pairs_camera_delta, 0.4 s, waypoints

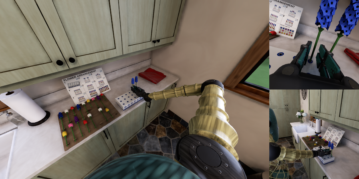R -13 -13 1036, -63 -39 67, 77 -40 49, 26. Base. Camera 761, 0 -77 -64

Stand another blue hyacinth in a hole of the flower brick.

position x=+12 y=+20 z=-33 | base forward=+0 left=+0 turn_left=+0.0
